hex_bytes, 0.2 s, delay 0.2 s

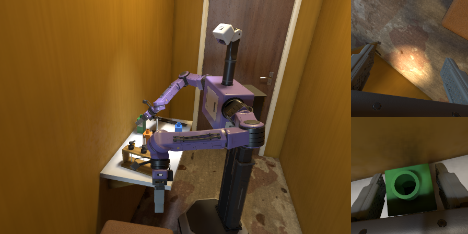R -224 788 1576, -69 70 19, 27 0 96, 70. L -27 623 617, 2 89 -46, -8 46 88, 94. Base. Camera 879, 2 43 90, 100 -5 0

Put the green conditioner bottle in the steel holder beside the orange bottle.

7FB7F9802801808800885800800800800800800000800800800
